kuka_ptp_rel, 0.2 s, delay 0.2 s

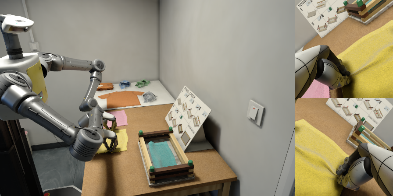R joints 50 37 -78 119 -164 88 -87, 457 -59 21, 2 0 -100, 100 -1 2, 2, tips 16 35 135, 27 50 134, 7 56 136, -11 51 132. L joints 66 47 -123 127 2 -77 129, 461 141 20, 2 0 -100, -100 0 -2, 1, tips 17 -39 135, 25 -56 136, 7 -57 136, -11 -52 131. Torso joints 780. Base. Camera 492 -1099 771, 17 90 -39, 98 -20 -2

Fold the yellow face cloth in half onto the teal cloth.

R: PTP_REL {A1 0.18, A2 0.17, A3 0.14, A4 0.26, A5 0.27, A6 0.14, A7 -0.04}
R: GRIP(0.0)
R: SET_middle({middle_x 0.1, middle_y -1.3, middle_z -0.6})
L: PTP_REL {A1 0.07, A2 0.10, A3 0.03, A4 0.47, A5 0.05, A6 -0.35, A7 -0.05}
L: GRIP(0.0)
